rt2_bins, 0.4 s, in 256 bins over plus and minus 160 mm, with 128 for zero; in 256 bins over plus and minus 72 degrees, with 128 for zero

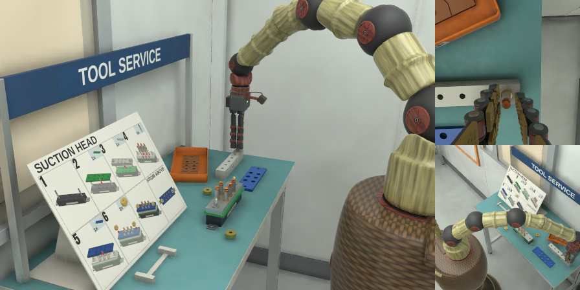R 652 -437 66, 0 0 -100, 12 -99 0, 21. Base. Camera 45 985 605, 41 -85 -34, -90 -44 3

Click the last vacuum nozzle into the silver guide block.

0 128 128 128 128 128 128 255 128 128 128
